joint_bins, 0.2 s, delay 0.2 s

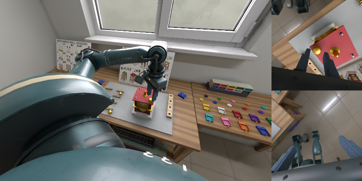R joints 144 48 -113 110 -52 97 -123, 361 -208 382, 0 0 -100, 0 -100 0, 110. L joints 74 65 -64 125 -89 103 -137, 364 260 197, 0 0 -100, 28 96 0, 33. Torso joints 335. Base. Head 48 42. Camera 85 62 530, 49 56 -67, 75 -66 0

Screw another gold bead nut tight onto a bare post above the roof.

128 128 128 128 128 128 128 255 124 145 132 136 132 124 194 89 128 128 128 128 128 128
